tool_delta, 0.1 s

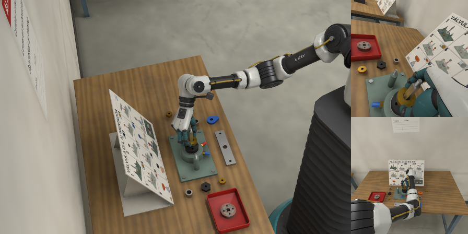R -17 1457 1184, 22 96 -15, -53 -1 -85, 34, tips 15 23 124, 24 72 125, 6 71 125, -10 42 56, -22 42 51. Base. Camera 1562, -4 74 67, 100 5 0

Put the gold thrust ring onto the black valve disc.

R495499520500500500485t503526492i498485497m500487496r500500500l501500500 B500500500
